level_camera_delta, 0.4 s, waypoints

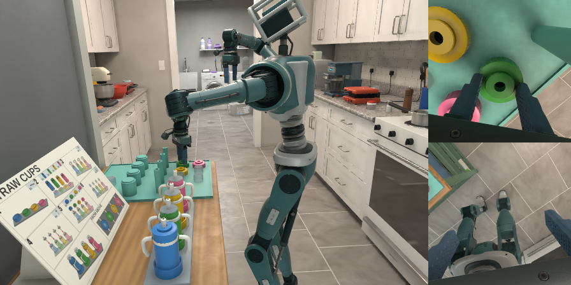R 79 151 1527, 0 100 0, 39 0 92, 110. L -163 483 1276, 0 100 0, -49 0 87, 44. Base. Camera 522, -1 30 95, 100 3 0

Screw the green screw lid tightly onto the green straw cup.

L500500500500500500475
